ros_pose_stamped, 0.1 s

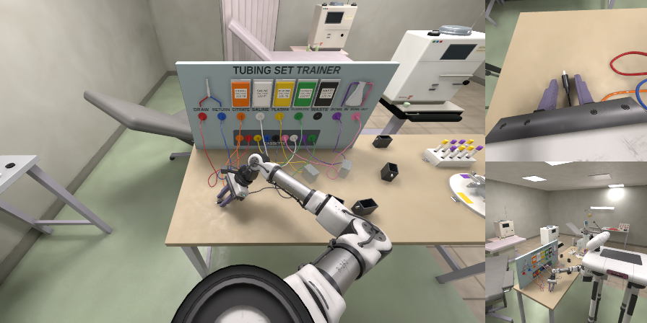R 642 84 16, -22 63 -74, 94 33 0, 32. Base. Head 0 45. Camera 251 0 626, 71 0 -71, 0 -100 0
pose: {position: {x: 0.6423, y: 0.0840, z: 0.0156}, orientation: {x: -0.540, y: -0.761, z: -0.208, w: 0.293}}
gripper: {position: 0.0324}
base: {forward: 0.0000, left: 0.0000, turn_left: 0.000}
head: {pan: 0.001, tilt: 0.786}

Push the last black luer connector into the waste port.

pose: {position: {x: 0.6422, y: 0.0841, z: 0.0136}, orientation: {x: -0.541, y: -0.761, z: -0.208, w: 0.292}}
gripper: {position: 0.0003}
base: {forward: 0.0001, left: 0.0000, turn_left: 0.000}
head: {pan: 0.003, tilt: 0.786}
